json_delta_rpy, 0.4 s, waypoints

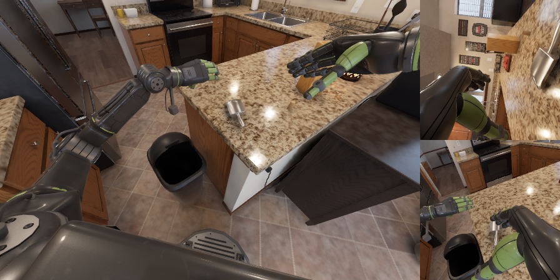R 437 -117 1223, -9 74 -67, 99 12 1, 96, tips 15 -12 123, 21 106 124, 4 106 125, -13 107 122, -28 104 102. L 629 148 1083, 80 -8 -60, -20 90 -39, 94, tips 15 8 124, 21 -101 125, 4 -101 125, -12 -102 121, -28 -100 105. Camera 98 15 1380, 62 13 -77, 20 -98 0

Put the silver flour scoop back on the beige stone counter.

{"done": true}
